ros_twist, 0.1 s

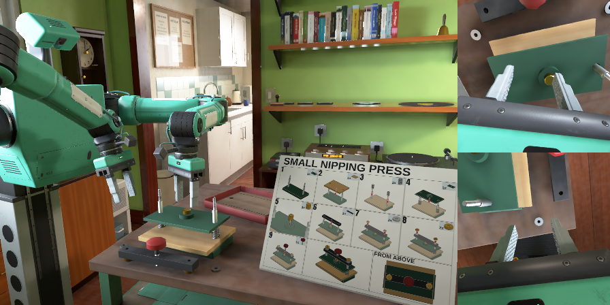R 403 -34 159, 26 2 -97, 10 -100 0, 52. L 569 28 149, -2 -5 -100, -94 34 0, 60. Base. Camera 1148 -758 483, -48 85 -21, 88 48 -3

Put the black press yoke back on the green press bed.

right_twist: {linear: {x: 0.072, y: -0.099, z: -0.088}, angular: {x: 0.00, y: 0.00, z: 0.00}}
right_gripper: {position: 0.052}
left_twist: {linear: {x: 0.137, y: -0.169, z: -0.077}, angular: {x: -0.20, y: 0.18, z: -1.79}}
left_gripper: {position: 0.057}
cmd_vel: {linear: {x: 0.000, y: 0.000}, angular: {z: 0.00}}
